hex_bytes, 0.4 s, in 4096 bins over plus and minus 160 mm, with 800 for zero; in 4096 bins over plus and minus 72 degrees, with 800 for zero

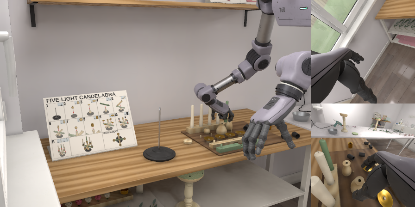R 369 517 1624, 11 91 40, 97 -1 -25, 72, tips 15 4 125, 24 90 126, 5 90 125, -11 40 66, -27 37 59. L 295 314 730, 17 97 -14, 98 -16 13, 96, tips 15 12 123, 26 -105 124, 5 -106 125, -16 -106 122, -40 -102 103. Base. Camera 618, 0 26 97, 100 0 0

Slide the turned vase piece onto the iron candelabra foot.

7E28038588078068033F8800800800800800800800800800800800800800800800800800800800800800000800800800800800800800800800800800800800800800800800800
